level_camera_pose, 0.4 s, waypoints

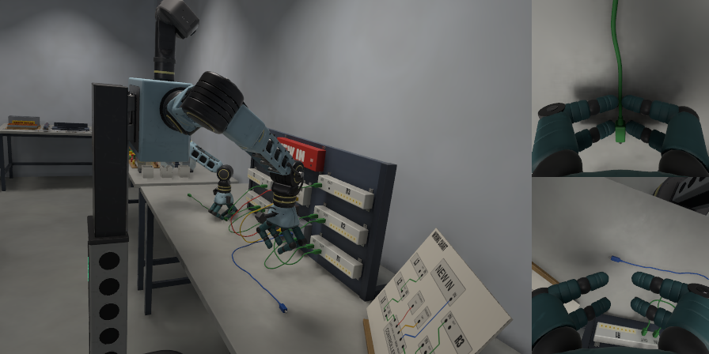R 75 416 937, 1 100 2, -68 0 73, 24, tips 19 -20 109, 19 20 109, -19 20 109, -19 -20 109. L -143 597 1645, 2 100 -2, 82 0 58, 3, tips 19 9 109, 19 -10 109, -19 -13 109, -19 14 109. Base. Camera 589, 2 22 97, 100 -9 0
R519604484501600502432500573024t500500500i500500500m500500500r500500500 L464649661502600498582500558003t500500500i500500500m500500500r500500500 B500500500

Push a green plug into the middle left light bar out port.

Rt500499500 L464649661502600498582500558000t500494500i500507500m500500499r500501500
